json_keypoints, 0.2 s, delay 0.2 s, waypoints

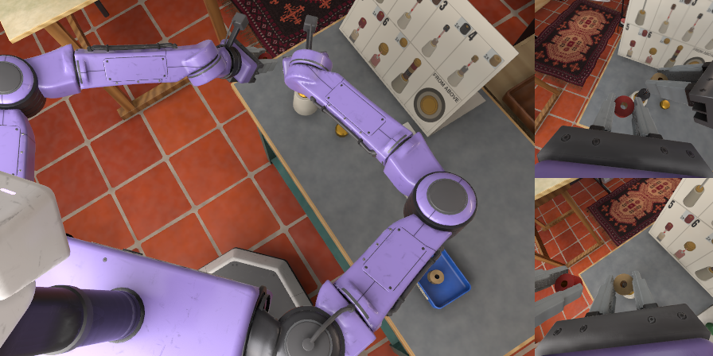R 652 -100 218, 59 20 -78, 32 -95 0, 31. L 635 -10 228, 58 -39 -72, -56 -83 0, 31. Base. Camera 131 -242 1070, 25 17 -95, 25 -96 -11
{"right": {"points": [581.5, -123.6, 311.8, 643.6, -75.5, 217.6, 660.3, -124.2, 217.8]}, "left": {"points": [565.9, 36.0, 313.9, 620.9, -31.6, 227.5, 649.4, 11.1, 227.5]}, "base": [0.0, 0.0, 0.000]}

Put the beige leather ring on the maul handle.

{"right": {"points": [581.6, -123.6, 305.6, 648.8, -90.3, 211.4, 655.4, -109.4, 211.5]}, "left": {"points": [565.6, 35.9, 313.7, 623.6, -27.4, 227.3, 646.6, 7.0, 227.5]}, "base": [-0.1, 0.0, 0.000]}
